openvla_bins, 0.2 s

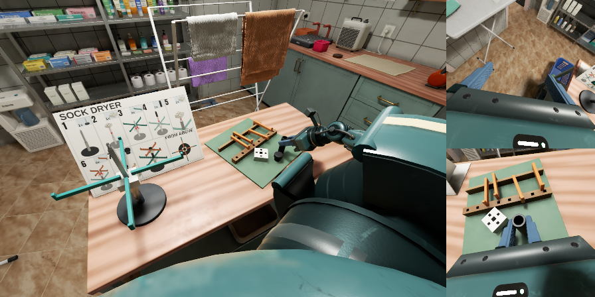R 242 -28 723, -51 9 85, 73 -47 49, 22. L -560 259 56, -62 15 77, 59 -55 59, 110. Base. Head -43 44. Camera 554, 0 -72 -69

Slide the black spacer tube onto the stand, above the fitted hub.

127 118 118 128 127 127 32 128 128 128 128 128 128 255 128 128 128 128 128
